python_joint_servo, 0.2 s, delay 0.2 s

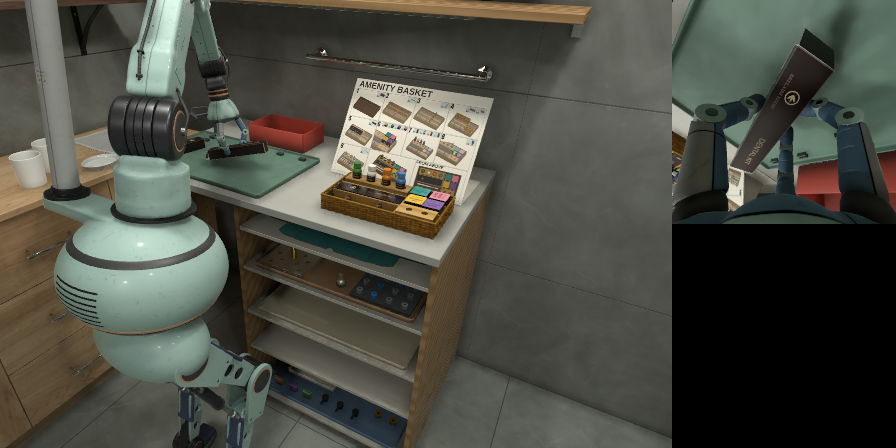R joints -29 32 100 -18 50 20, 419 195 892, -4 -21 -98, 93 35 -11, 38, tips 0 -32 147, 19 15 144, -20 15 145. Torso joints 265. Base. Camera -613 -718 1390, 77 40 -50, 47 -88 2
arm.servo_j([-0.504, 0.557, 1.745, -0.306, 0.873, 0.355])
arm.gripper.move(0.038)
arm.move_thumb(0.000, -0.032, 0.147)
arm.move_index(0.019, 0.015, 0.144)
arm.move_middle(-0.020, 0.015, 0.145)
torso.move(0.265)
base.move(0.000, 0.000, 0.000)

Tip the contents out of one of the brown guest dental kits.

arm.servo_j([-0.510, 0.591, 1.686, -0.379, 0.930, 0.768])
arm.gripper.move(0.024)
arm.move_thumb(0.000, -0.020, 0.143)
arm.move_index(0.016, 0.008, 0.142)
arm.move_middle(-0.016, 0.007, 0.143)
